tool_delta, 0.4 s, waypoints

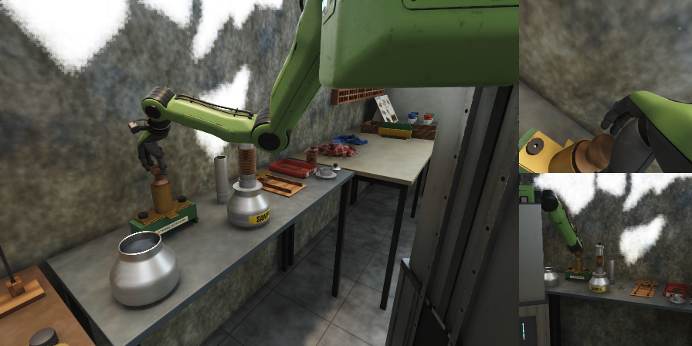R -313 257 761, 11 99 11, -75 1 66, 62, tips 15 8 124, 24 85 125, 6 85 125, -10 41 63. Base. Camera 480, -1 34 94, 100 2 0

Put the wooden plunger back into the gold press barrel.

R499500498500500500501t500500500i499500501m500500500r500500503 B500500500
